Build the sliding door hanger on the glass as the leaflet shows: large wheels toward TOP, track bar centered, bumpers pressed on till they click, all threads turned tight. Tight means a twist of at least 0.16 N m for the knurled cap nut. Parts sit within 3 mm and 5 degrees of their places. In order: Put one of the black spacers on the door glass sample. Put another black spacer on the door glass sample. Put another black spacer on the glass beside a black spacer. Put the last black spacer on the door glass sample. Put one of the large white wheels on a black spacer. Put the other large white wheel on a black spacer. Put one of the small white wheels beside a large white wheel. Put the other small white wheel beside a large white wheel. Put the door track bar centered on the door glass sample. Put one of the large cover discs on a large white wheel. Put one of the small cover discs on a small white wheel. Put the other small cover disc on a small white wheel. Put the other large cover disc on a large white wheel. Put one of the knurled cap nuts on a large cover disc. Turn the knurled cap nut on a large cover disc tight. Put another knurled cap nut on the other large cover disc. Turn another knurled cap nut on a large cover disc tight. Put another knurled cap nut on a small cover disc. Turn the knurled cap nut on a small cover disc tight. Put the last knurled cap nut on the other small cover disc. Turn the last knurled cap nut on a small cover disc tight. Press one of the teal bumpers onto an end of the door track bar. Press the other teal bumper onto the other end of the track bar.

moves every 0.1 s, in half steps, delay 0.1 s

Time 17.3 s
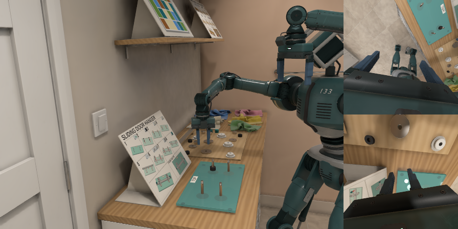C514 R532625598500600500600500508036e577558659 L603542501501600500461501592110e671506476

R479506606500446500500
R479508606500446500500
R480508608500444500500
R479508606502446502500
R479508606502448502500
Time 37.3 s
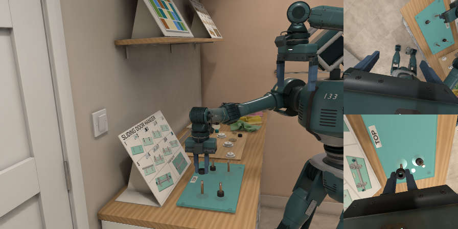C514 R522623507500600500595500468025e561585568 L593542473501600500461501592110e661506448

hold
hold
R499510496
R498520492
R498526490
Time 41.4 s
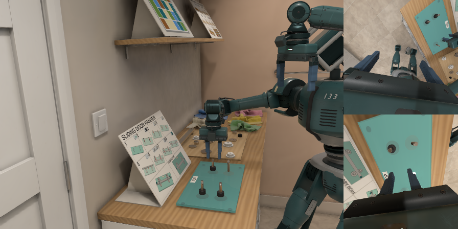C514 R540624548499600500595501468036e562585621 L593542473501600500461501592110e661506448

R544508601
R543506599
R544506601
R542506602
R542506602
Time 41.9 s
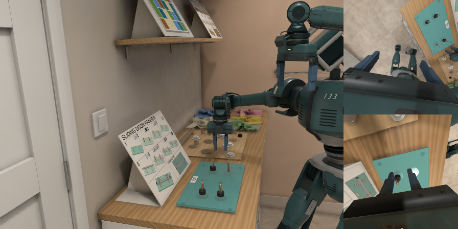C514 R551625571499600500595501468036e574582642 L593542473501600500461501592110e661506448

R541506600
R542504602
R544504601
R543506599
R541506600
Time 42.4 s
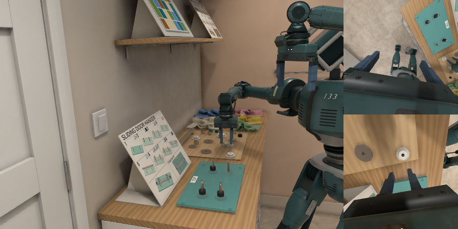C514 R563626598500600500595500468036e600570663 L593542473501600500461501592110e661506448

R539504600
R541504600
R541504600
R542504602e611456495
R540504602e602468489
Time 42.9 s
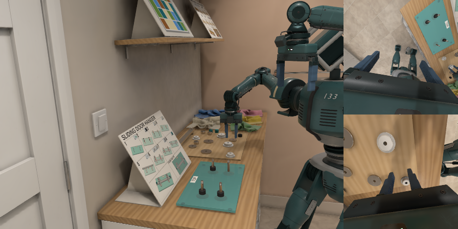C514 R574627624500600499595500468036e631552668 L593542473501600500461501592110e661506448

R542504602502500502500e592476483
R539504600
R542504602
R542506602
R542506602
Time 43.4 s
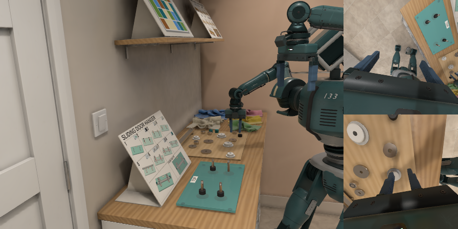C514 R587629653500600500595500468036e657545662 L593542473501600500461501592110e661506448

R539504598e542506487
R538502594e535512491
R534504583
R525502560
R513502534
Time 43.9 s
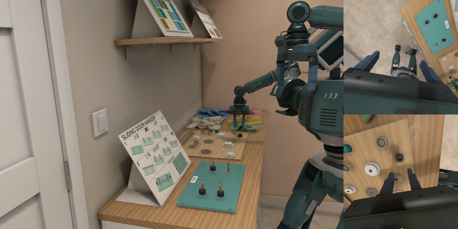C514 R597630675500600500595500468036e665547660 L593542473501600500461501592110e661506448

R505500515
hold
hold
hold
R500514498
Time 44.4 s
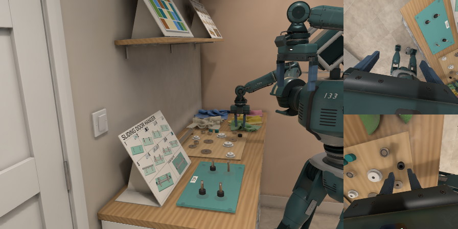C514 R599630679500600500595500468036e666547660 L593542473501600500461501592110e661506448

R500530498
R500548498
R500556500
R500552500e488522511
R500540500
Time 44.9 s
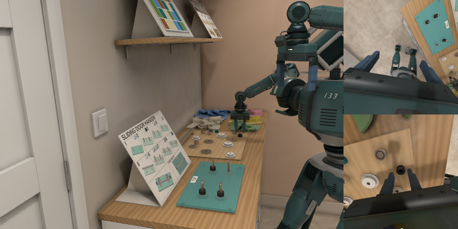C514 R599641679500600500595500468036e662551662 L593542473501600500461501592110e661506448

R500524500
R500510500
hold
hold
R500500500500500500480
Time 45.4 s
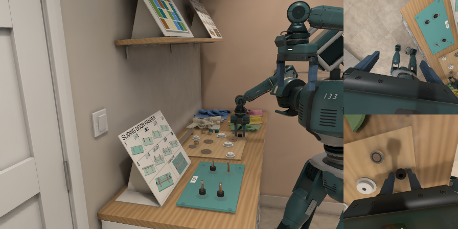C514 R599645679500600500595500468036e662552663 L593542473501600500461501592110e661506448

hold
hold
hold
R500498500
R500484500
R500466498
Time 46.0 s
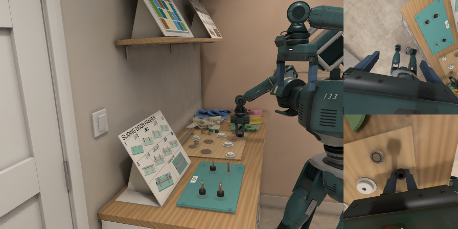C514 R599644679500600500595500468024e662552663 L593542473501600500461501592110e661506448

R496448489
R488440474
R477454448e499484496
R465476423e485494505
R456490407
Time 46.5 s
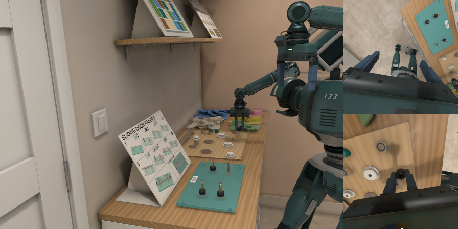C514 R595632671500600500595500468024e662547661 L593542473501600500461501592110e661506448

R455492401
R456492399
R458492398
R460492398e437516519
R462492396
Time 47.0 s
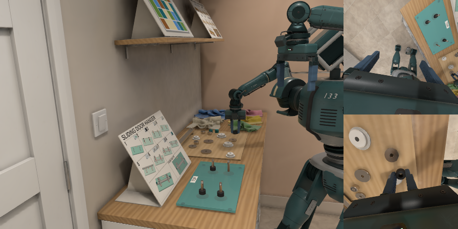C514 R584630648500600501595500468024e651546665 L593542473501600500461501592110e661506448

R462492396
R464494397498500498500
R466494397
R466492395
R468492396
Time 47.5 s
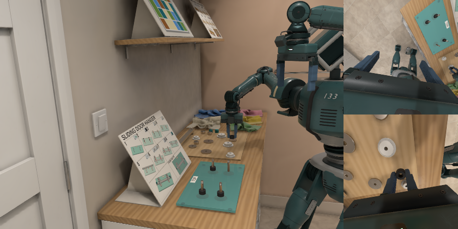C514 R574628621500600500595500468024e628554669 L593542473501600500461501592110e661506448

R470492396
R470492396
R470492396
R472492396
R473492393e391560417
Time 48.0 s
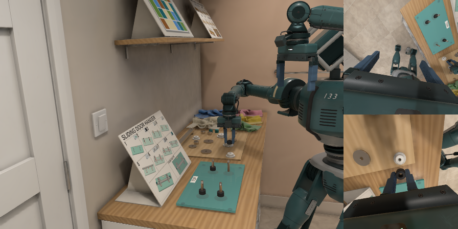C514 R565626594500600500595500468024e597571662 L593542473501600500461501592110e661506448

R475492393
R475492393
R478494396
R479494402
R486496423
